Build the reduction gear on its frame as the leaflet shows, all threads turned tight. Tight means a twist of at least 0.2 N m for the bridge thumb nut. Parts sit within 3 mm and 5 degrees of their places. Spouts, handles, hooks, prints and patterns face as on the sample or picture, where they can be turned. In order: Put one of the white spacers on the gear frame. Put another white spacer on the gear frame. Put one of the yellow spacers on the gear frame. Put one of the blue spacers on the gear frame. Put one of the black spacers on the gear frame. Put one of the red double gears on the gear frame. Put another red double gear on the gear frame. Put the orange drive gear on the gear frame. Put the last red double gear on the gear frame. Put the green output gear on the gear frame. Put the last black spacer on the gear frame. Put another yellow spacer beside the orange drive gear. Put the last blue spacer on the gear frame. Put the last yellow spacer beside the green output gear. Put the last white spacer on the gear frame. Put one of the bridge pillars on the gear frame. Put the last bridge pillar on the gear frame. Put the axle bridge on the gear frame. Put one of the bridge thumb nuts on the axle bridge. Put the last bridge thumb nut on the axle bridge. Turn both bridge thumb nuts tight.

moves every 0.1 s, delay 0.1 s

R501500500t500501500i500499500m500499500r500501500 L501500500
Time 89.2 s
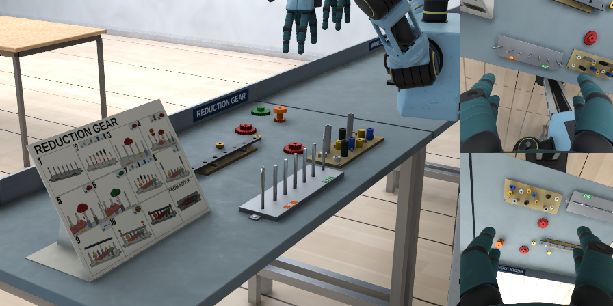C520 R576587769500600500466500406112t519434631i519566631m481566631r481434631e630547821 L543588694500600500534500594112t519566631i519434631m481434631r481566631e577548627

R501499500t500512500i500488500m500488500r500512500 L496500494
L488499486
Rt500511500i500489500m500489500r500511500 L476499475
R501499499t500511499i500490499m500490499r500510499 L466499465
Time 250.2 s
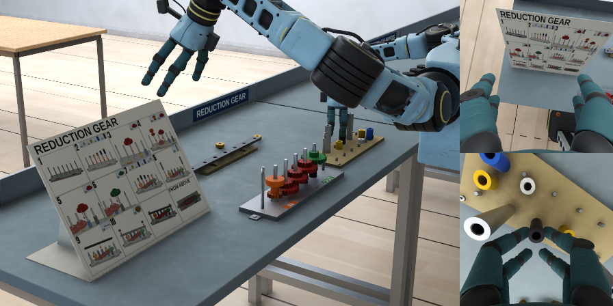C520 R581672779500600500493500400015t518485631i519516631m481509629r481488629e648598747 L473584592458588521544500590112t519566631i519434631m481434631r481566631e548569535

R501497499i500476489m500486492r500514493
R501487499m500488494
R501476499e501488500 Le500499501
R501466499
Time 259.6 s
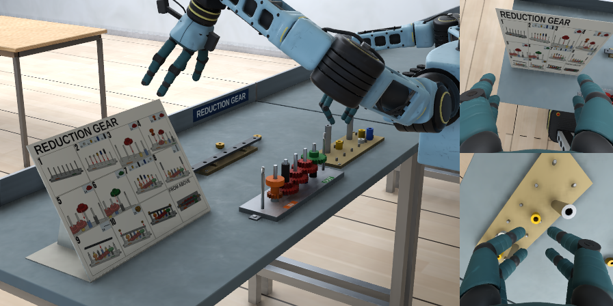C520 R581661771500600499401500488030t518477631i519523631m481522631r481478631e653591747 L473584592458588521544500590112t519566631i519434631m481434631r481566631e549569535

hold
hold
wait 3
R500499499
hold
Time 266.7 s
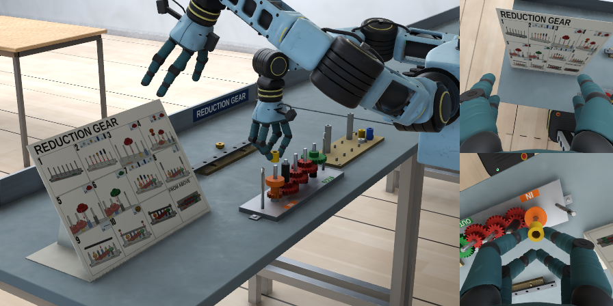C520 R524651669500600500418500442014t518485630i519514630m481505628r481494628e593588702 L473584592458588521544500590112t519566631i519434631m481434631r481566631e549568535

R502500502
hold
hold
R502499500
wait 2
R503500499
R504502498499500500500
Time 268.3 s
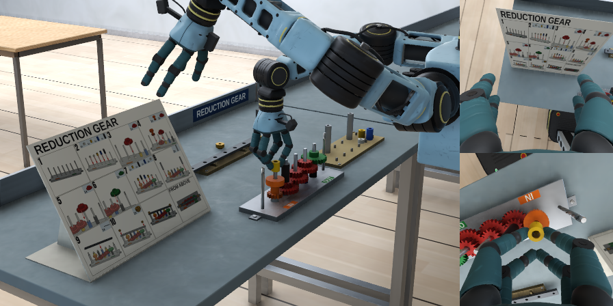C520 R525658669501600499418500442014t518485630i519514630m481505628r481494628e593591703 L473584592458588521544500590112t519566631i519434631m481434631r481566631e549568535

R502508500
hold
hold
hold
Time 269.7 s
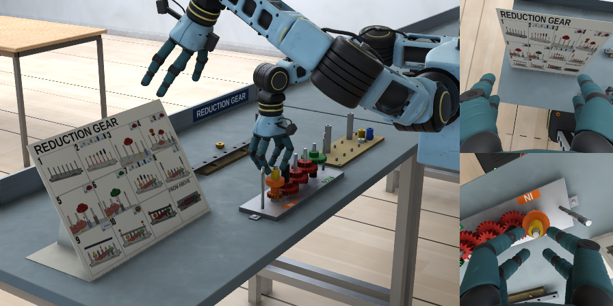C520 R525658669500600499418500442030t518476631i519522631m481518630r481481630e593592703 L473584592458588521544500590112t519566631i519434631m481434631r481566631e549568535

R512466513500511500500e509479514
R519471524501515501500e516479526
R526480533501518501500e521483534
R529489539501519500500e526487537
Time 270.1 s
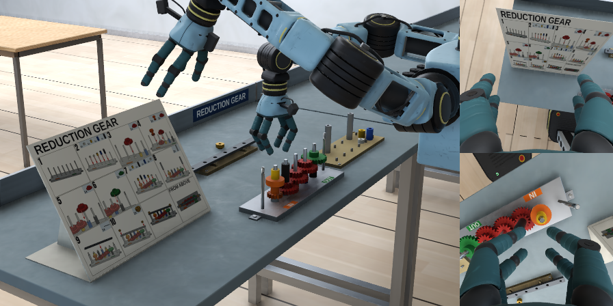C520 R528646673500600499412499452028t518478631i519522631m481522631r481478631e597584708 L473585591458588521544500590112t519566631i519434631m481434631r481566631e549569535

R532495544501520500500e528490537
R534498546502521500500e532492537
R536500547502522499500e534494535
R536501547502522499500e535495532
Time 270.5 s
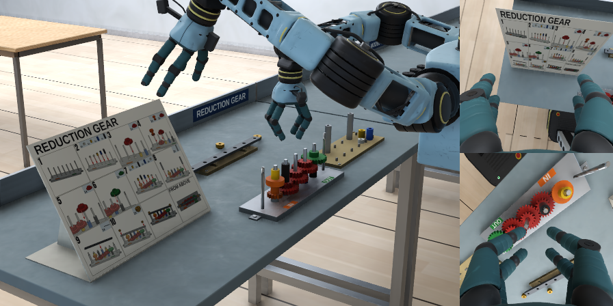C520 R538643688498600501403499474028t518478631i519522631m481522631r481478631e607580722 L473584592458588521544500590112t519566631i519434631m481434631r481566631e549569535

R536501547502522499500e536496529
R536501547502522499500e538498527
R536500547502523499500e538499524
R536501547502523499500e538500521
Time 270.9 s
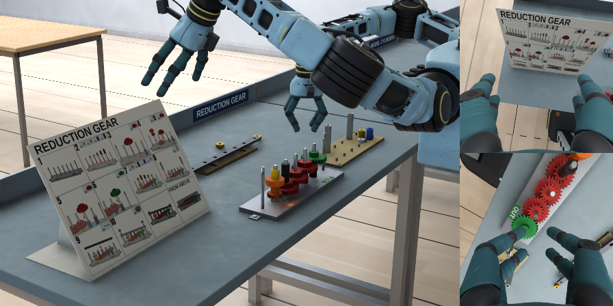C520 R550643704499600504400499501028t518478631i519522631m481522631r481478631e620578733 L473584592458588521544500590112t519566631i519434631m481434631r481566631e549569535

R536501547502522499500e538499518
R536501546502522499500
R536500545501522498500
R536500545501522498500
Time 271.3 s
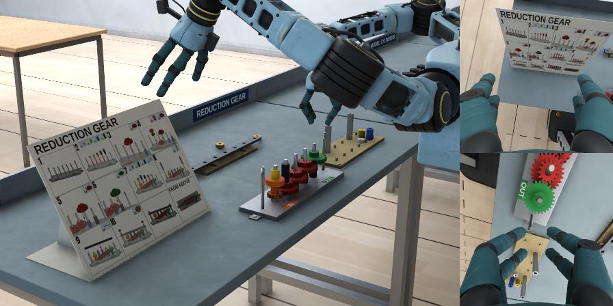C520 R562644721501600506404499528028t518478631i519522631m481522631r481478631e635578741 L473584592458588521544500590112t519566631i519434631m481434631r481566631e549569535

R535501545502522498500
R535501545502522498500
R534500544502522499500e531504505
R534500544502522499500e530503503
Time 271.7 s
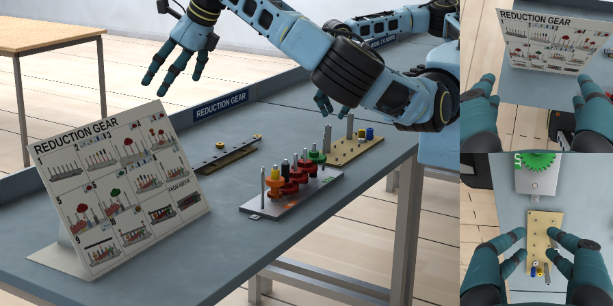C520 R575644737504600506415500553028t518478631i519522631m481522631r481478631e648580745 L473584592458588521544500590112t519566631i519434631m481434631r481566631e548569535

R534500544502522498500
R534500544502522498500
R534500544502522498500
R534501543502522498500
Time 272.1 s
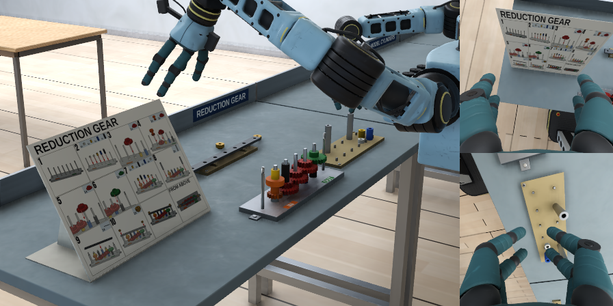C520 R586644753507600506433500574028t518478631i519522631m481522631r481478631e659582746 L473584592458588521544500590112t519566631i519434631m481434631r481566631e549569535

R533500543501522498500
R533500543501522498500
R532500542501521497500e510502499
R530501540501520497500e506500499
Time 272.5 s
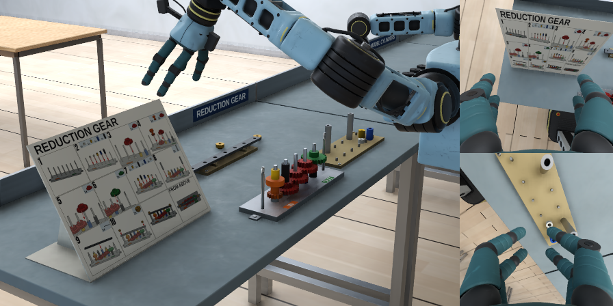C520 R598644769511599504455501589028t518478631i519522631m481522631r481478631e666585746 L473584592458588521544500590112t519566631i519434631m481434631r481566631e548569535

R526504535501518498500
R522509529501516498500
R518517524502515498500
R516525520501515498500
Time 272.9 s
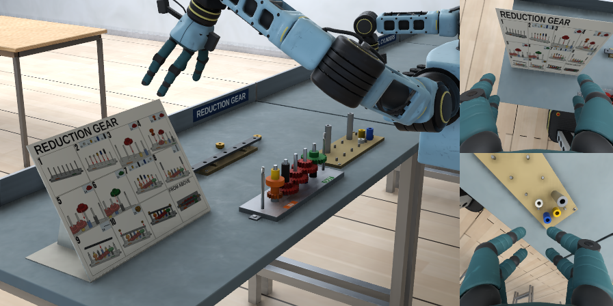C520 R608646782514599502477502597028t518478631i519522631m481522631r481478631e668586746 L473584592458588521544500590112t519566631i519434631m481434631r481566631e548569535

R512532515501516499500
R509534509501516499500
R505532504501514499500
R502527501501511499500
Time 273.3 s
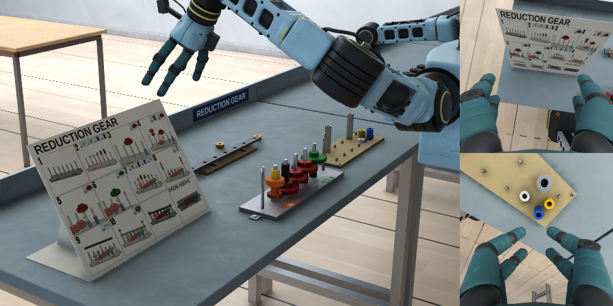C520 R612656788516599499497501600028t518478631i519522631m481522631r481478631e666589746 L473584592458588521544500590112t519566631i519434631m481434631r481566631e548569535

R501517499
R501508499500503500500
hold
hold
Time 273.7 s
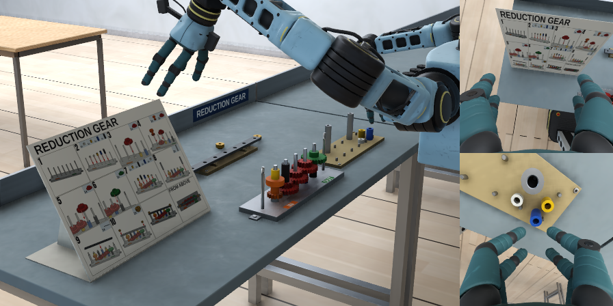C520 R613664788517598498507501600028t518478631i519522631m481522631r481478631e665591747 L473584592458588521544500590112t519566631i519434631m481434631r481566631e548569535

hold
hold
R500499499
R499499498
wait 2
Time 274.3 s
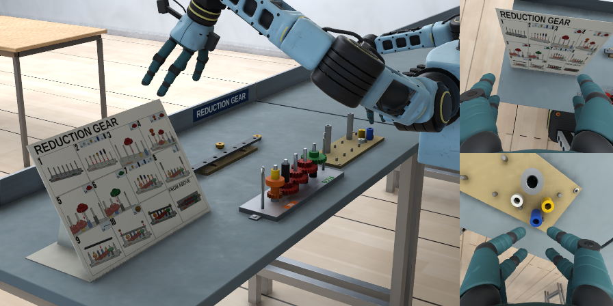C520 R613664788517598498507501600028t518478631i519522631m481522631r481478631e664591747 L473584592458588521544500590112t519566631i519434631m481434631r481566631e548569535

hold
R502507499501500500500
R502515500
R503521500501501500500
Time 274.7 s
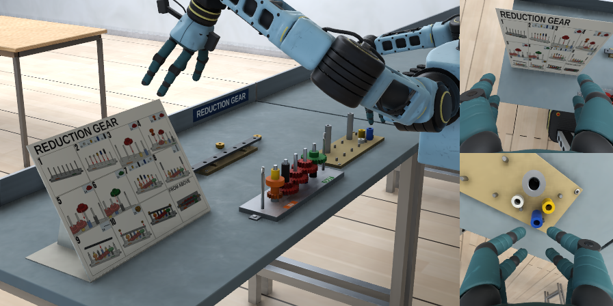C520 R612665788517598498507501600028t518478631i519522631m481522631r481478631e664591747 L473584592458588521544500590112t519566631i519434631m481434631r481566631e548569535

R502521500
R502518499
R501514499
hold
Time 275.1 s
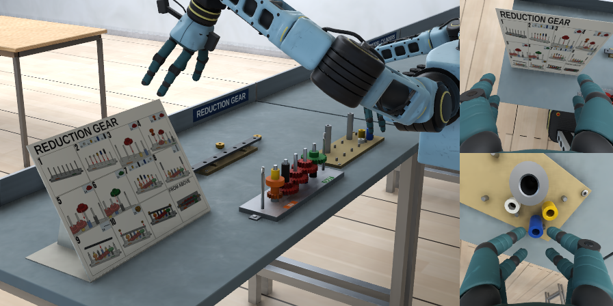C520 R613672788517598499508500600028t518478631i519522631m481522631r481478631e663594747 L473584592458588521544500590112t519566631i519434631m481434631r481566631e548569535

R501503499
hold
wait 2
R501500500t500506500i500490500m500495500r500510500
R500501500
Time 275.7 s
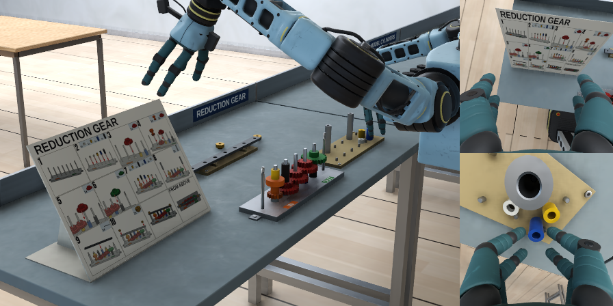C520 R613674788517598499508500600028t518478631i519522631m481522631r481478631e663594747 L473584592458588521544500590112t519566631i519434631m481434631r481566631e548569535

Rt500506500i500496500m500495500r500504500
Ri500498500m500495500r500504500
R501500499t500500499i500501500m500495500
Rt500504498i500493498m500495498r500505498
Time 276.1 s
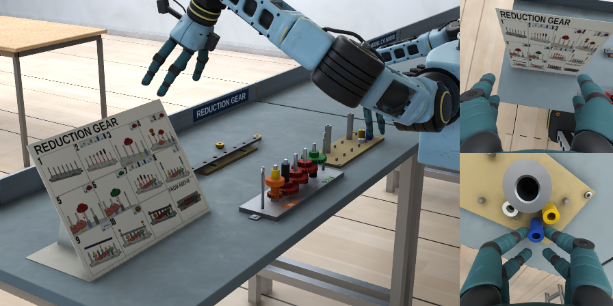C520 R613674788517598499508500600017t518483632i519517631m481517631r481485631e663594747 L473584592458588521544500590112t519566631i519434631m481434631r481566631e548569535

Rt500510496i500484494m500488495r500512495
Rt500515495i500477490m500482491r500519491
Rt500515494i500477489m500483491r500517491
R501497499t500515494i500477489m500487493r500513493
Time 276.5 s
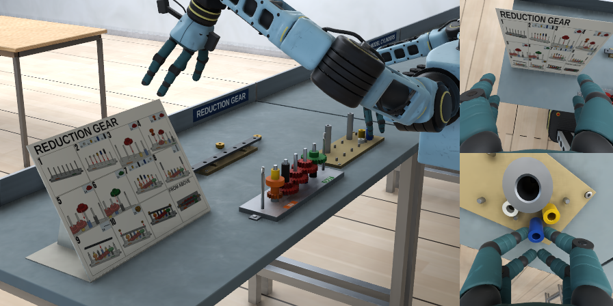C520 R613674788517598499508500600014t518485631i519515631m481507628r481495627e663594747 L473584592458588521544500590112t519566631i519434631m481434631r481566631e548569535

R501488499m500488494r500512494
R499478497
R494472489
R489472480500501500500
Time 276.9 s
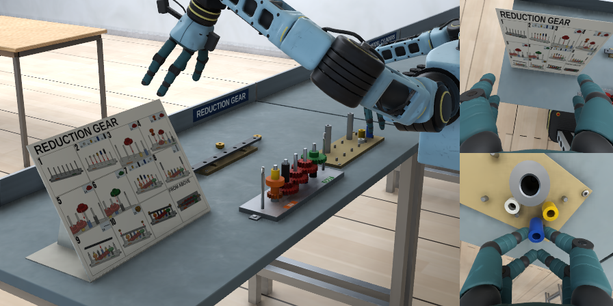C520 R613671788517599499508500600014t518485630i519515631m481507628r481496627e664594747 L473584592458588521544500590112t519566631i519434631m481434631r481566631e548569535

R481474469
R475476460500502500500
R471479453500502500500
R468479449500503500500
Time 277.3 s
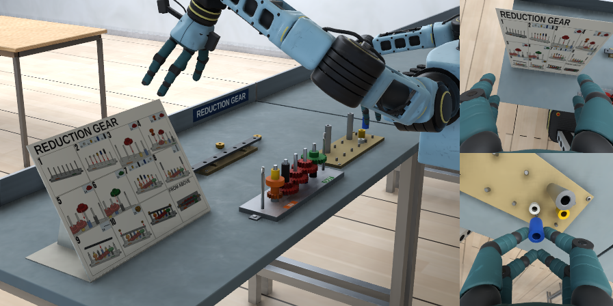C520 R607662778517599499509499600014t518485630i519515631m481507628r481496627e665591747 L473584592458588521544500590112t519566631i519434631m481434631r481566631e548569535

R467480447e481488500
R466480446499502500500
R467481446499502500500
R467481446499503500500
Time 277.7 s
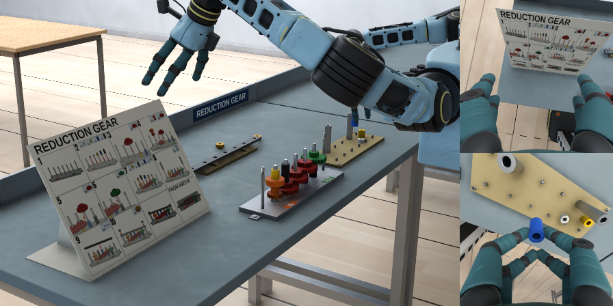C520 R595654760517599499512499599014t518485630i519515631m481507628r481496627e660587747 L473584592458588521544500590112t519566631i519434631m481434631r481566631e548569535

R466481446
R466480446499502500500e464486494
R466480446499502500500e463486492
R467480446499503500500e461485489
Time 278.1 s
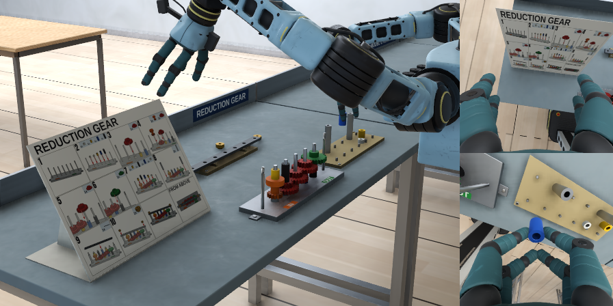C520 R583648741517598499514499599014t518485630i519515631m481507628r481496627e649584746 L473584592458588521544500590112t519566631i519434631m481434631r481566631e548569535

R467481446e460488487
R467481446499503501500e458487483
R466480447
R466480447499503501500
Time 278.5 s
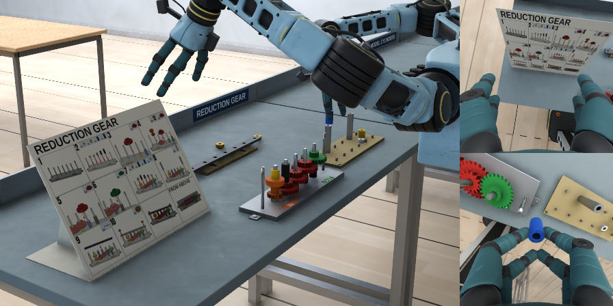C520 R571641722518598498517499598014t518485630i519515631m481507628r481496627e635578741 L473584592458588521544500590112t519566631i519434631m481434631r481566631e549569535

R467480447
R467481447499502500500
R470485450500502500500e461492469
R472490454500502501500e465494469
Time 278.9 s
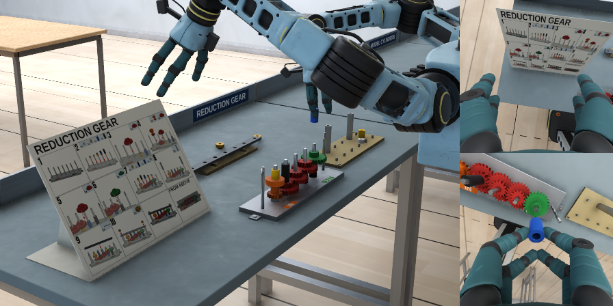C520 R558634703517598497520499598014t518485630i519515631m481507628r481496627e620575732 L473584592458588521544500590112t519566631i519434631m481434631r481566631e549569535

R477502462500502501500
R482514470499502501500
R488526479t500514495i500476488
R492533487
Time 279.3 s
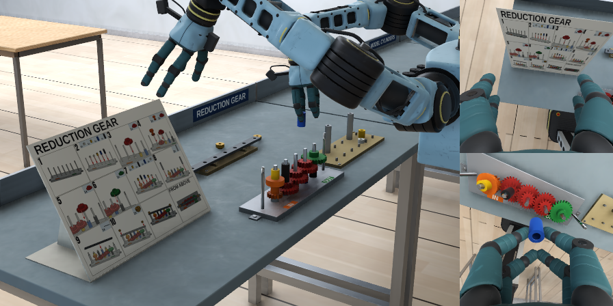C520 R549633688518598497522499597014t518485630i519515631m481507628r481496627e609575722 L473585591458588521544500590112t519566631i519434631m481434631r481566631e549569535

R496535493500501501500
R499532497
R501522498500501501500
hold
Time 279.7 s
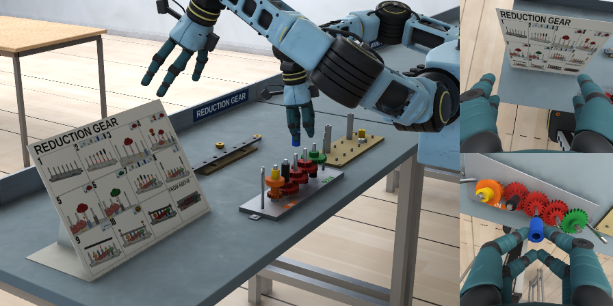C520 R546645685517598496524499597014t518485631i519515631m481507628r481496627e605580720 L473584592458588521544500590112t519566631i519434631m481434631r481566631e549569535

R502502500
hold
hold
hold
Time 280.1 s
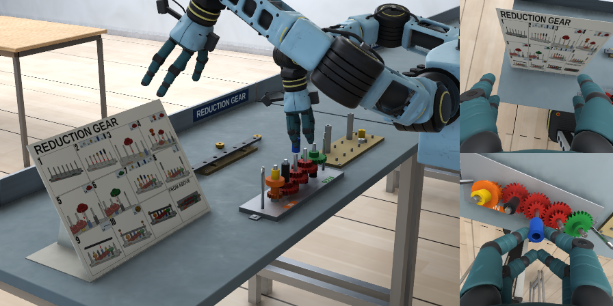C520 R546648684517599496524500597014t518485631i519515631m481507628r481496627e605582721 L473584592458588521544500590112t519566631i519434631m481434631r481566631e549569535

hold
R502499501
hold
hold
R502500501
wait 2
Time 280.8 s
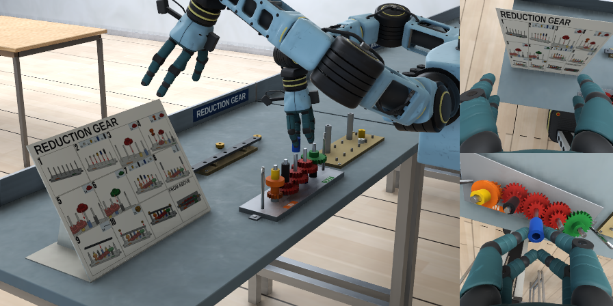C520 R546648685517599496524500597014t518485631i519515631m481507628r481496627e605582721 L473584592458588521544500590112t519566631i519434631m481434631r481566631e549569535

hold
R501500500
R501502500499500500500
R501505500
R501508500e498502498
R501512500
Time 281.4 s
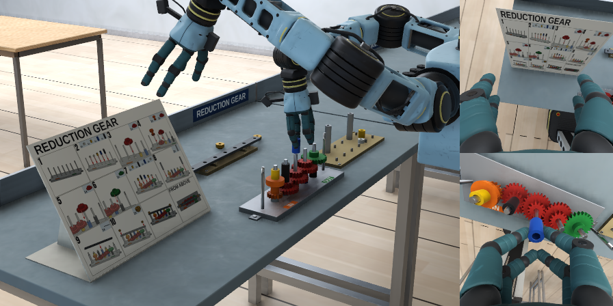C520 R546649685517598495524500597014t518485631i519515631m481507628r481496627e605582721 L473584592458588521544500590112t519566631i519434631m481434631r481566631e549569535

R502515500
R502521500
R502525501
R502523501
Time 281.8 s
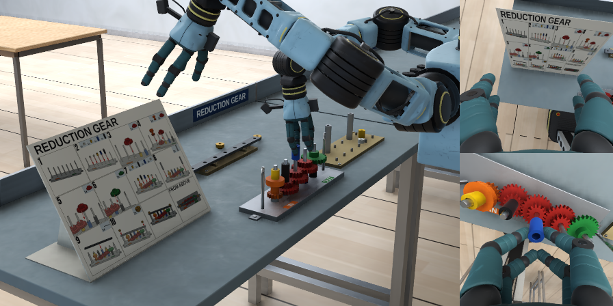C520 R546654685517598495524501597014t518485631i519515631m481507628r481496627e604584721 L473584592458588521544500590112t519566631i519434631m481434631r481566631e549569535

R501517500
R501509500
hold
hold
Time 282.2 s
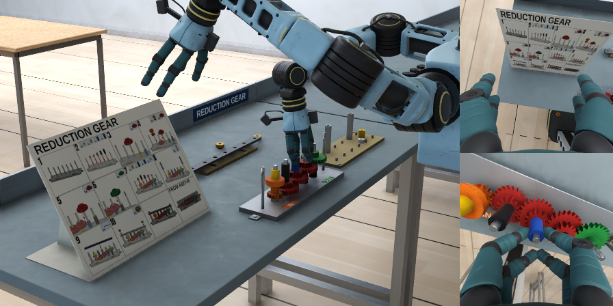C520 R546661685517598495524500597014t518485631i519515631m481507628r481496627e604588720 L473584592458588521544500590112t519566631i519434631m481434631r481566631e549569535

hold
R502499500t500511496i500481491m500491495r500509495
R502498500t500504499i500494498m500497499r500503499
Rt500499500i500501500m500501500r500499500
Rt500497500i500503500m500503500r500497500
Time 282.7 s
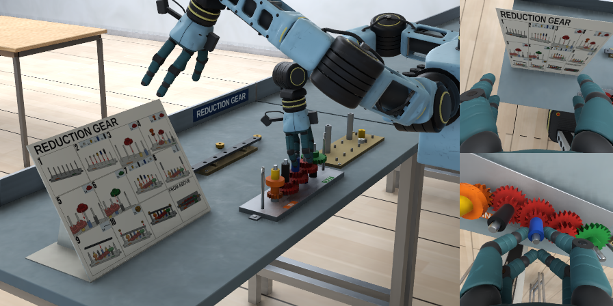C520 R546661685517598495524500597015t518484631i519515631m481508628r481495628e604588721 L473584592458588521544500590112t519566631i519434631m481434631r481566631e549569535

Rt500495500i500505500m500505500r500495500
R501498500t500493500i500507500m500510502r500488502
R501487500t500496500i500505500m500510503r500487503
R502475501m500509503r500489503
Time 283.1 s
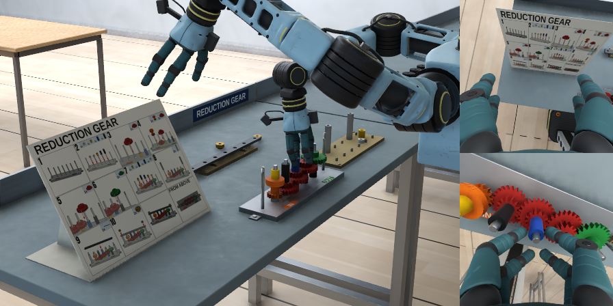C520 R546661685517598495524501597027t518478631i519521631m481514629r481488629e604588721 L473584592458588521544500590112t519566631i519434631m481434631r481566631e549569535

R503464503r500493502e505481501
R506460507m500504501r500496501
R511464516500499500500
R516472525m500502500r500498500
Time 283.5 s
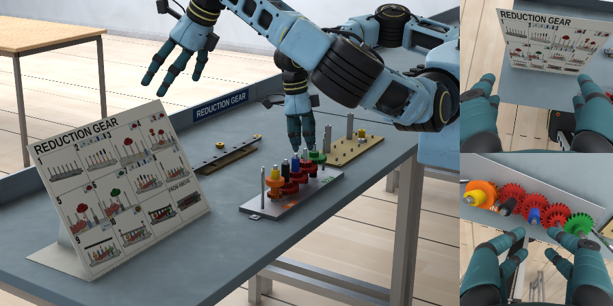C520 R547648686516599495524501597029t518477631i519523631m481521631r481479631e606582721 L473584592458588521544500590112t519566631i519434631m481434631r481566631e549569535

R520484532500498499500
R521491536
R525497542500498499500
R529499548e533498524
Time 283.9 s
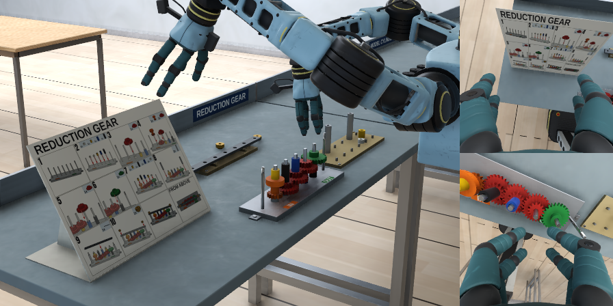C520 R553643697517599496522501597029t518477631i519523631m481523631r481477631e613579728 L473584592458588521544500590112t519566631i519434631m481434631r481566631e548569535

R533500554500498500500e538500525
R534500557501498500500e541500523
R535500558501497500500e540502520
R535500558
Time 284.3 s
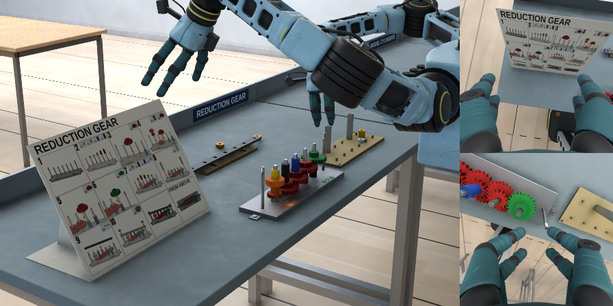C520 R564643716516599496520501598029t518477631i519523631m481523631r481477631e627579738 L473584592458588521544500590112t519566631i519434631m481434631r481566631e549569535

R535500558500497499500
R535500558
R535500559501498499500
R535501559501498500500e531505507
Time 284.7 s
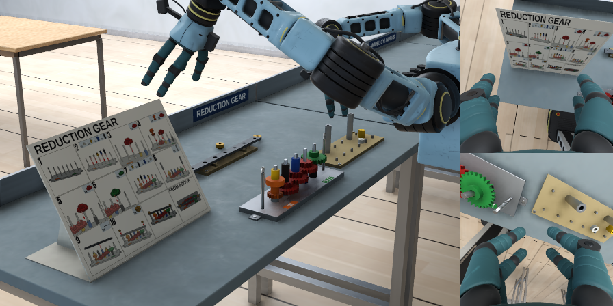C520 R576643737517599496517501599029t518477631i519523631m481523631r481477631e642581744 L473584592458588521544500590112t519566631i519434631m481434631r481566631e549569535

R534500559501497500500
R534500558
R534500558501498499500
R535501558501498499500
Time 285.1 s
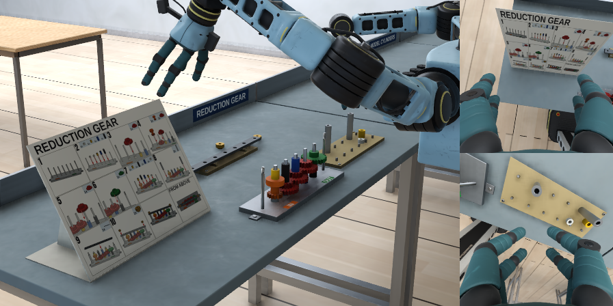C520 R588643758516599497514501599029t518477631i519523631m481523631r481477631e653583746 L473584592458588521544500590112t519566631i519434631m481434631r481566631e548569535

R535501558501497499500
R534502558e509503500
R532509555501498500500e504503500
R529519549501498500500
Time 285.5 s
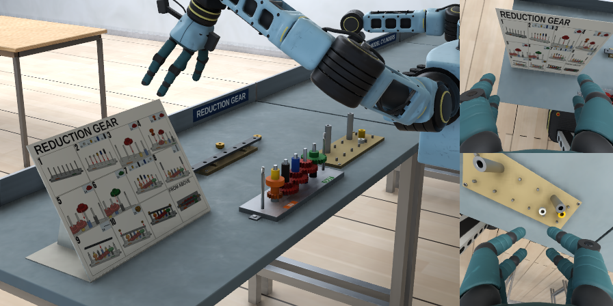C520 R600644779517598497512501599029t518477631i519523631m481523631r481477631e659585746 L473584592458588521544500590112t519566631i519434631m481434631r481566631e548569535

R523535538501497500500
R516546527
R509548516502498500500
R505541508
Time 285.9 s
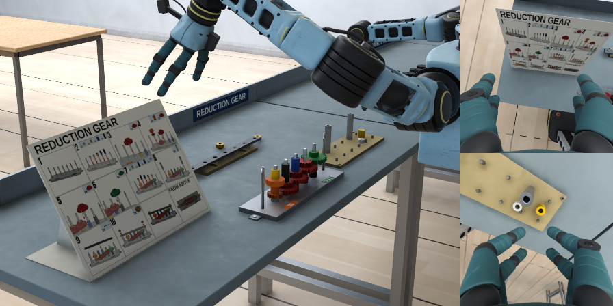C520 R607656792517598497509501600029t518477631i519523631m481523631r481477631e659589747 L473584592458588521544500590112t519566631i519434631m481434631r481566631e548569535

R502526503
R501512500501499500500
hold
hold
